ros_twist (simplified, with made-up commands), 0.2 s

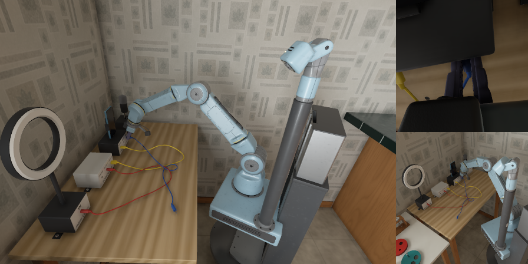R 721 133 48, 38 12 -92, 44 -89 7, 11. Base. Camera -25 825 631, 37 -79 -49, -89 -45 5

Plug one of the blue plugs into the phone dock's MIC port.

twist: {linear: {x: -0.007, y: -0.003, z: -0.001}, angular: {x: 0.00, y: 0.00, z: 0.00}}
gripper: {position: 0.000}
cmd_vel: {linear: {x: 0.000, y: 0.000}, angular: {z: 0.00}}
